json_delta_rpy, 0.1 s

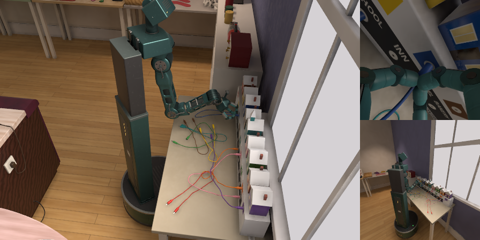R 472 -206 125, 62 -45 -65, -24 -89 38, 1, tips 0 -10 137, 4 3 134, -9 5 138. Base. Camera -496 -1216 1309, 37 64 -67, 88 -48 2

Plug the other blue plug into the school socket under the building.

{"arm": {"position": {"x": -0.6, "y": 0.6, "z": 0.5}, "grip": 0.08, "thumb": {"thumb_x": 0.0, "thumb_y": -7.1, "thumb_z": 2.4}, "index": {"index_x": 7.1, "index_y": 4.1, "index_z": 3.5}, "middle": {"middle_x": -8.0, "middle_y": 4.5, "middle_z": 4.0}}}
